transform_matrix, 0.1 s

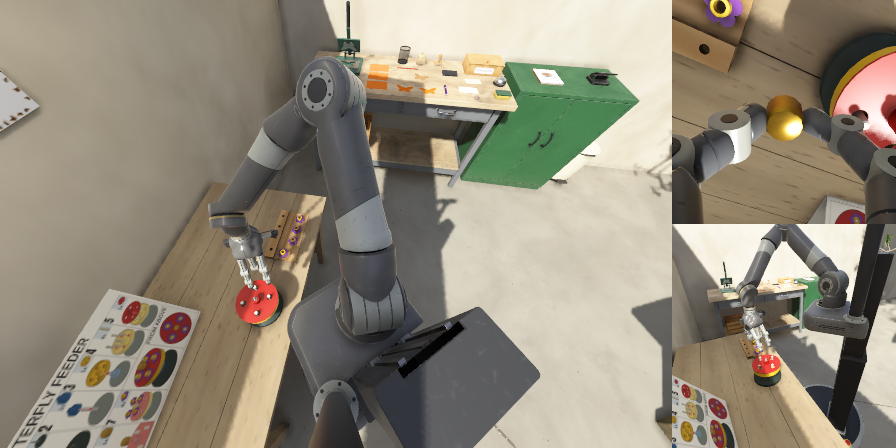R 438 189 176, 1 0 -100, -94 34 -1, 22, tips 0 -23 175, 30 95 176, 0 22 177, -30 99 175. Base. Camera -1 121 943, 46 -28 -85, -52 -85 0
matrix: -0.336 -0.942 0.007 0.438 -0.942 0.336 -0.002 0.189 0.000 -0.007 -1.000 0.176; gripper: 0.022; thumb: 0.000 -0.023 0.175; index: 0.030 0.095 0.176; middle: 0.000 0.022 0.177; ring: -0.030 0.099 0.175
base: 0.000 0.000 0.000

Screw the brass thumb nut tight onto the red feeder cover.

matrix: -0.226 -0.974 0.000 0.392 -0.974 0.226 0.003 0.218 -0.003 0.000 -1.000 0.177; gripper: 0.007; thumb: 0.000 -0.004 0.168; middle: 0.000 -0.008 0.164
base: 0.000 0.000 -0.001
